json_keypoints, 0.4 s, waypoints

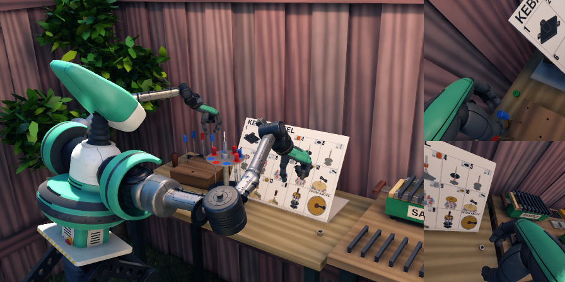R 541 -393 242, 5 16 -99, 94 -34 0, 45, tips 15 17 124, 24 76 125, 7 77 125, -10 40 66, -21 39 60. L 722 204 208, 0 0 -100, -97 26 0, 27, tips 15 -26 125, 24 -68 126, 6 -68 125, -10 -40 66, -21 -39 60. Base. Camera -529 -1230 888, 61 70 -36, 74 -67 -5
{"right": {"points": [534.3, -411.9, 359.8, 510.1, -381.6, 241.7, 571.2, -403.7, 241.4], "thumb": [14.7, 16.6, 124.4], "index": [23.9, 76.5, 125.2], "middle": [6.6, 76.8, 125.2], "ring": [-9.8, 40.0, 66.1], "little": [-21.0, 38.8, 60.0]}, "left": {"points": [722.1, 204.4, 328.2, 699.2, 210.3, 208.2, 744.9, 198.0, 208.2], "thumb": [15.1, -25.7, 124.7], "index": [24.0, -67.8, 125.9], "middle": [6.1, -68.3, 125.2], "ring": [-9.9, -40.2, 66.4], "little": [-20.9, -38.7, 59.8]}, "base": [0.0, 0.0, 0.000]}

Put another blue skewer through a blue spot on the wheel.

{"right": {"points": [534.5, -411.8, 359.7, 510.5, -381.6, 241.6, 571.2, -403.6, 241.3], "thumb": [14.8, 16.4, 124.4], "index": [23.6, 76.2, 125.7], "middle": [6.6, 76.8, 125.1], "ring": [-9.9, 40.1, 66.3], "little": [-20.8, 39.2, 59.8]}, "left": {"points": [721.9, 204.8, 303.1, 707.4, 208.4, 183.1, 735.9, 200.7, 183.0], "thumb": [15.1, -33.6, 123.7], "index": [24.0, -57.1, 124.9], "middle": [6.1, -59.5, 125.2], "ring": [-9.2, -40.2, 65.9], "little": [-21.3, -38.6, 59.8]}, "base": [0.0, -0.1, 0.000]}
